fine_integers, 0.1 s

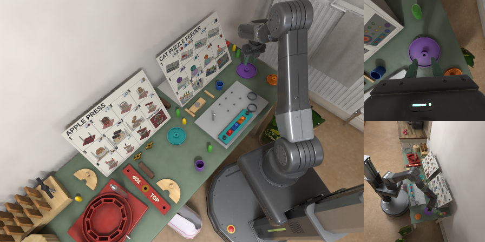R 620 -198 77, 0 0 -100, -11 -99 0, 34. Base. Camera -38 448 1068, 43 -15 -89, -39 -92 -3
61979,-19772,7707,-31368,1670,13,3449,0,0,0

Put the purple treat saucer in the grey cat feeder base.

61978,-19758,7472,-31366,1668,13,3449,2,2,0
